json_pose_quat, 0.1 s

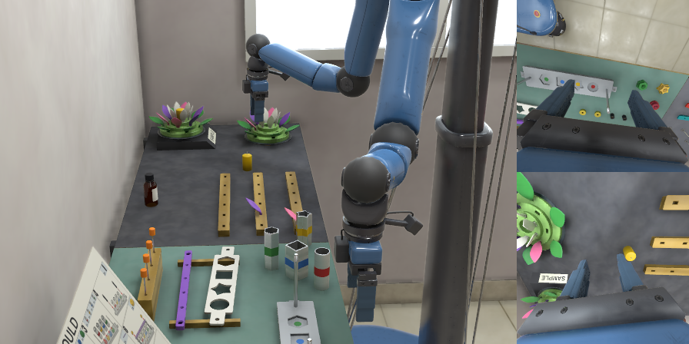R 410 -419 978, 3 -4 -100, -19 98 -5, 49. L 255 699 1028, 0 0 -100, 0 100 0, 94. Base. Camera 446 1746 1729, -2 -92 -40, -100 2 -1
{"right": {"position": [0.410, -0.419, 0.978], "rotation": [0.014, -0.098, 0.995, -0.024], "gripper": 0.049}, "left": {"position": [0.255, 0.699, 1.028], "rotation": [0.000, 0.000, -1.000, 0.000], "gripper": 0.094}, "base": [0.000, 0.000, 0.000]}

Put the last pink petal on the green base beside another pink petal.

{"right": {"position": [0.401, -0.356, 0.977], "rotation": [0.020, -0.084, 0.996, -0.019]}, "left": {"position": [0.255, 0.699, 1.029]}}
